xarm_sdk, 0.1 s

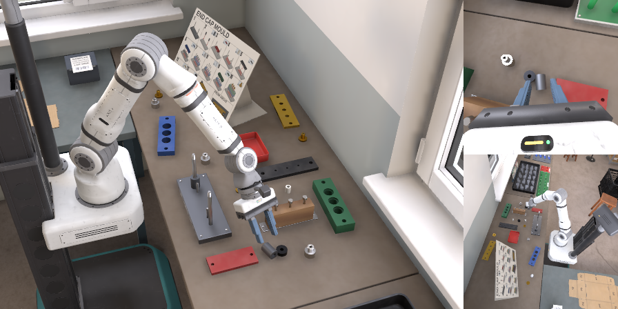R 472 -369 809, 18 -51 -84, -95 -32 0, 39. Base. Camera 69 -1370 2015, 22 73 -65, 96 -29 0
arm.set_servo_cartesian([471.7, -368.9, 809.2, -179.7, -32.7, -71.6])
arm.set_gripper_position(301)
base.move(0.0, 0.0, 0.0)

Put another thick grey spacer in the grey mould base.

arm.set_servo_cartesian([472.1, -368.0, 802.0, -179.7, -32.6, -71.6])
base.move(0.1, 0.0, 0.0)
